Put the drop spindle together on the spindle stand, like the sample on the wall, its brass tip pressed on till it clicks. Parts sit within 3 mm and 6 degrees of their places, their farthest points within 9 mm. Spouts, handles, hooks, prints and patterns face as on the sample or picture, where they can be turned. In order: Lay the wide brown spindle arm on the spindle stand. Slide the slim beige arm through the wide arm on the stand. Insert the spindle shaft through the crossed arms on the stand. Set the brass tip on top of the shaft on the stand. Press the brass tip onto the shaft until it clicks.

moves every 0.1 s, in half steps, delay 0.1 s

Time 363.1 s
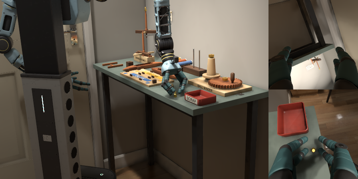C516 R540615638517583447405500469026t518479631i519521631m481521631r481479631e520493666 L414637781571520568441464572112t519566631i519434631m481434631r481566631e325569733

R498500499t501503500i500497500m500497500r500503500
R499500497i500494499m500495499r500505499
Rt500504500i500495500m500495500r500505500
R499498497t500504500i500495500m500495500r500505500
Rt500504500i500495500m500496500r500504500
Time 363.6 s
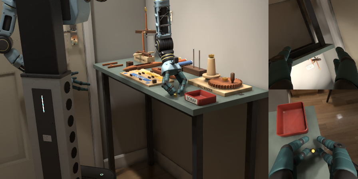C516 R540615638517583447405500469018t519482631i519517631m481517631r481483631e520493666 L414637781571520568441464572112t519566631i519434631m481434631r481566631e325569733

Rt500504500i500495500m500496500r500505500
Rt500504500i500495500m500495500r500505500
Rt500504500i500495500r500504500
Rt500504500i500495500m500498500r500502500
Rt500504500i500495500m500501500r500499500
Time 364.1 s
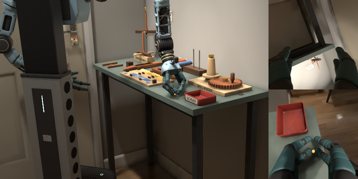C516 R540615637517583447405500469005t519489631i519510631m481513631r481488631e520493666 L414637781571520568441464572112t519566631i519434631m481434631r481566631e325569733

Rt500504501i500495500
Rt500504501
Rt500503500i500499500m500499500r500502500
R497496501t500505497i500492496m500491497r500509497
R497484501t500504498i500492497m500492498r500508498
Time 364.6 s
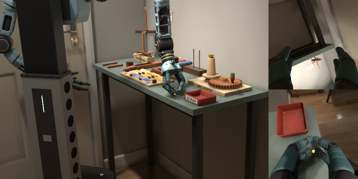C516 R540615637517583447405500469000t519493632i519507632m481513631r481487631e520493666 L414637781571520568441464572112t519566631i519434631m481434631r481566631e325569733

R499468504i500493497
R499448521500492500500
R499432542500484500500
R499432577500470500500
R500440603498460499500
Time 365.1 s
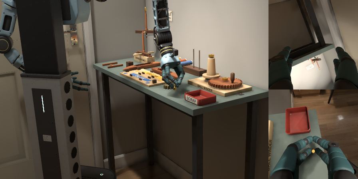C516 R540606642520583448407500464000t519493631i519505631m481512631r481489632e517486664 L414637781571520568441464572112t519566631i519434631m481434631r481566631e325569733

R502456622498452499500t500503498
R505468632500448500500
R503478636500446500500
R501482637501444498500t500503499i500495498
R499486636501444498500
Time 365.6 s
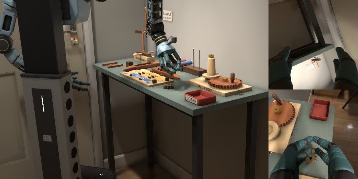C516 R541598668537583458425499434000t519493631i519505631m481512631r481489632e515481664 L414637781571520568441464572112t519566631i519434631m481434631r481566631e325569733

R496488637503444499500t500502499
R496492637502444501500e521536512
R494494636502444501500
R492498636500444500500
R492498636501442498500
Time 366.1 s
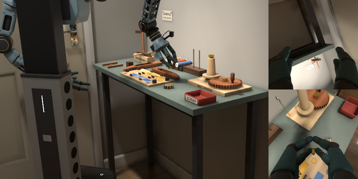C516 R540596697550583476458499409000t519492631i519505631m481512631r481489632e519487667 L414637781571520568441464572112t519566631i519434631m481434631r481566631e325569733

R489494634501442498500
R484490635502442501500
R479484633502440501500
R473478631502440501500i500496498
R468470627501440498500
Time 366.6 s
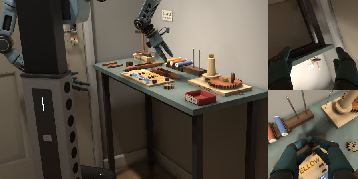C516 R538594727556583499500499400000t519492631i519505631m481512631r481489632e524497673 L414637781571520568441464572112t519566631i519434631m481434631r481566631e325569733

R465464624500440500500
R459456621502438501500t500502499
R456452618502438501500
R454448617502438501500
R455448616502438501500
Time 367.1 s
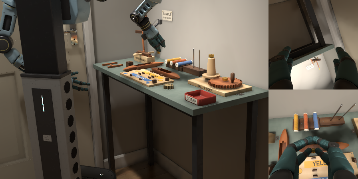C516 R530586754550583523543499410000t519492631i519505631m481512631r481489632e526504678 L414637781571520568441464572112t519566631i519434631m481434631r481566631e325569733

R456450618502438501500
R458450619503436499500
R460452620503434499500
R462452620502432501500
R464454621502430501500
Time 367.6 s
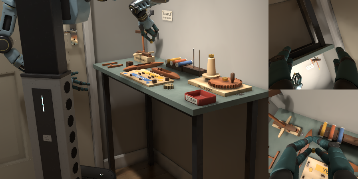C516 R521576780534583543579499439000t519492631i519505631m481512631r481489632e528511685 L414637781571520568441464572112t519566631i519434631m481434631r481566631e325569733

R465456624502430501500i500497498
R467458624502432501500t500502499e499532583
R468460627502432501500e494534592
R469464625502436501500e489528600
R471470619502444501500
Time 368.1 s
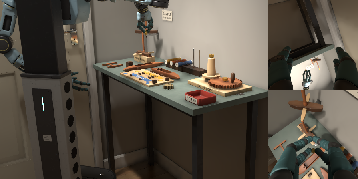C516 R513567807509584554599500485000t519492631i519505631m481512631r481489632e528520701 L414637781571521568441464572112t519566631i519434631m481434631r481566631e325569733

R477480602502458501500
R482490577502472501500
R490498545
R494500521
hold
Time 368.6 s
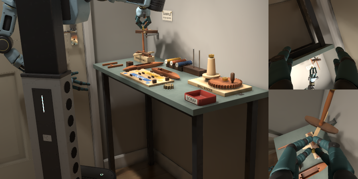C516 R509564825494583555599500510000t519492631i519505631m481512631r481489632e524524718 L414637781571520568441464572112t519566631i519434631m481434631r481566631e325569733

R500498500501500498500
hold
hold
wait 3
R498498495
hold
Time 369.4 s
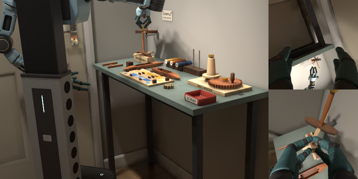C516 R509564825495583555599500510000t519492631i519505631m481512631r481489632e524524719 L414637781571520568441464572112t519566631i519434631m481434631r481566631e325569733

hold
hold
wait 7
R496504518
R492506533
R493508536
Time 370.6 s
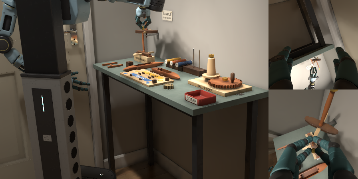C516 R509564825495583555599500510000t519492631i519505631m481512631r481489632e524524720 L414637781571520568441464572112t519566631i519434631m481434631r481566631e325569733

R495506526
R496504511
hold
hold
hold
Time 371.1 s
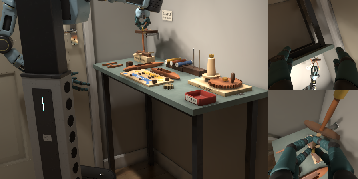C516 R508566831495583555599500510000t519492631i519505631m481512631r481489632e522525725 L414637781571520568441464572112t519566631i519434631m481434631r481566631e325569733

hold
R498500499
R498502499
R499504497
R499504497
hold
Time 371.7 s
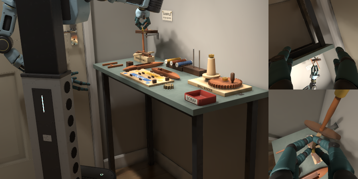C516 R508566831495583555599500510000t519492631i519505631m481512631r481489632e522525725 L414637781571520568441464572112t519566631i519434631m481434631r481566631e325569733

hold
R498500499
hold
hold
hold
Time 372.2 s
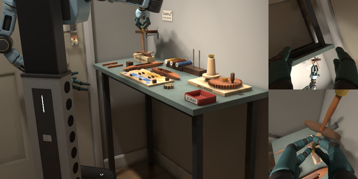C516 R508567831495583555599500510000t519492631i519505631m481512631r481489632e522526725 L414637781571520568441464572112t519566631i519434631m481434631r481566631e325569733

hold
Rt500498499i500501499m500497498r500503498
Rt500491500i500510500m500503499r500497499
Rt500487501i500515501m500507500r500493500
Ri500514501m500507500r500492500
Rr500494500
Rt500499500i500503500r500497500
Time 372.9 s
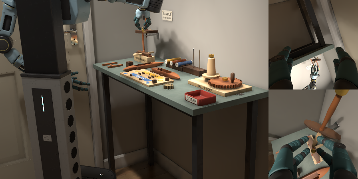C516 R509567831495583555599500510022t519480631i519519631m481518631r481482631e522526725 L414637781571520568441464572112t519566631i519434631m481434631r481566631e325569733

Rm500501500
hold
Rt500501500
R499496497
Rt500501500i500499500
hold
R496498499
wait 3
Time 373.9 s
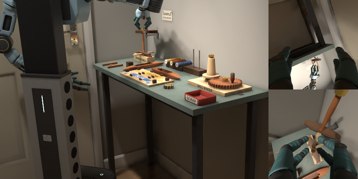C516 R508567831495583555599500510023t519481631i519519631m481519631r481481631e522526725 L414637781571520568441464572112t519566631i519434631m481434631r481566631e325569733

R500502487496500500500t500497500i500503500m500503500r500497500
R500508477488498498500
R502516465477498498500t500498500
R502524460467496496500i500501500
R502534467462496494500
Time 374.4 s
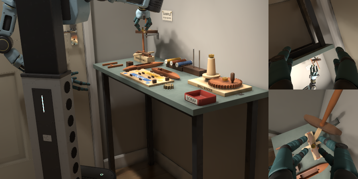C516 R509569827495588548599500511028t519478631i519522631m481522631r481478631e522525724 L414637781571520568441464572112t519566631i519434631m481434631r481566631e325569733

R501538479458496493500
R500544489457496495500
R498544499457494495500
R497550508457494495500
R496550511460494494500
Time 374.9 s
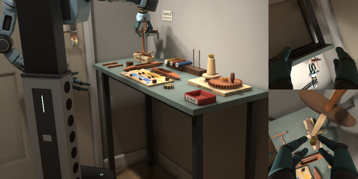C516 R510578823497598519599500515028t519478631i519522631m481522631r481478631e517525734 L414637781571520568441464572112t519566631i519434631m481434631r481566631e325569733

R496546511468496495500
R495540507479498494500
R497528503
R498522499
R501514498500500500500
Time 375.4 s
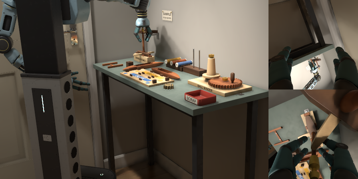C516 R509587825500600500599500517028t519478631i519522631m481522631r481478631e505525748 L414637781571520568441464572112t519566631i519434631m481434631r481566631e325569733

R498510499
R498506499
R499508497
R501508496
R502510494
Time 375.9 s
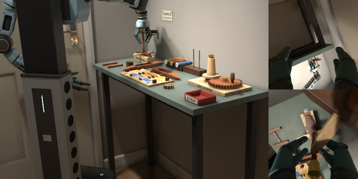C516 R509589825500600500599500517028t519478631i519522631m481522631r481478631e504525748 L414637781571520568441464572112t519566631i519434631m481434631r481566631e325569733

hold
hold
hold
hold
R501510498
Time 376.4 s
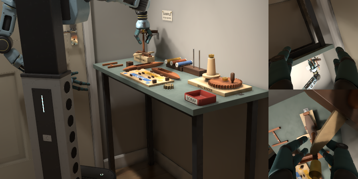C516 R509590824500600501599500517028t519478631i519522631m481522631r481478631e505526748 L414637781571520568441464572112t519566631i519434631m481434631r481566631e325569733

R503516499
R503520499
R503524499
R503526499
hold
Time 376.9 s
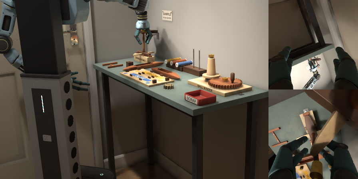C516 R509590825500600502598500517028t519478631i519522631m481522631r481478631e504526749 L414637780571520568441464572112t519566631i519434631m481434631r481566631e325569733

hold
hold
R507526498
R508528496
R507532498
R504526500
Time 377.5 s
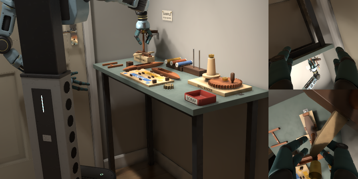C516 R510592825500600502598500517028t519478631i519522631m481522631r481478631e504526749 L414637780571520568441464572112t519566631i519434631m481434631r481566631e325569733

hold
hold
hold
hold
R501518496
R500510494
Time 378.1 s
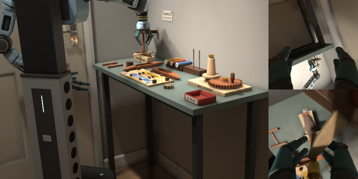C516 R510592825500600502599500517028t519478631i519522631m481522631r481478631e503526749 L414637780571520568441464572112t519566631i519434631m481434631r481566631e325569733

R498502493
R500494496
R500490496
R497488497
hold
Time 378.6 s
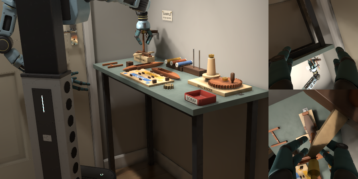C516 R510591824500600501599500517028t519478631i519522631m481522631r481478631e505526748 L414637781571521567441464573112t519566631i519434631m481434631r481566631e325569733

hold
hold
hold
hold
R501506498
R501510498
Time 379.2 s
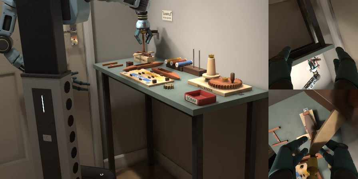C516 R510590824500600500599500517028t519478631i519522631m481522631r481478631e505526748 L414637781571520568441464572112t519566631i519434631m481434631r481566631e325569733

R500512500
R499506502
hold
R500500500
R501498498
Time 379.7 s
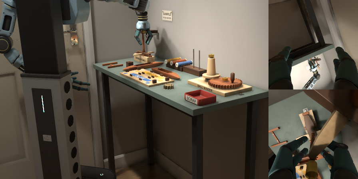C516 R510591825500600501599500517028t519478631i519522631m481522631r481478631e504526749 L414637781571520568441464572112t519566631i519434631m481434631r481566631e325569733

R499496497
R499494497
R499490497
hold
hold
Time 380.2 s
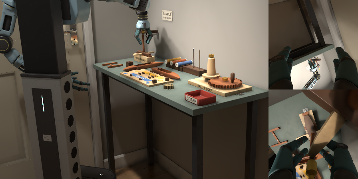C516 R510590825500600500599500517028t519478631i519522631m481522631r481478631e504526748 L414637781571520568441464572112t519566631i519434631m481434631r481566631e325569733

hold
hold
R499506497
R501512498
R500512500
